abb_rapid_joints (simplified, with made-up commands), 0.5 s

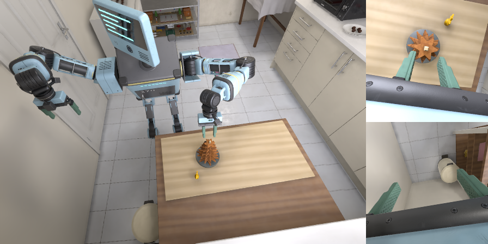R joints 28 126 27 101 130 -102 25, 392 -407 1153, 0 0 -100, 0 100 0, 110. L joints 149 54 -103 112 -88 80 52, 537 258 998, 34 -3 -94, -10 -100 0, 42. Torso joints 343. Base. Camera 973 90 1769, -57 5 -82, 16 99 -5
T_ROB_R: MoveAbsJ [28.1,125.9,27.5,101.0,130.4,-101.7,25.4], v10, fine, tool0;
T_ROB_R: g_MoveTo 110.0;
T_ROB_L: MoveAbsJ [149.0,54.0,-103.5,112.0,-87.7,79.8,51.9], v10, fine, tool0;
T_ROB_L: g_MoveTo 42.4;
Set_torso [343.2];
Set_base [0.0,0.0,0.0];

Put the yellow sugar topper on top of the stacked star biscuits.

T_ROB_L: MoveAbsJ [150.5,40.5,-105.6,102.1,-92.5,82.2,74.0], v150, fine, tool0;
T_ROB_L: g_MoveTo 58.4;
Set_base [0.1,0.2,0.0];
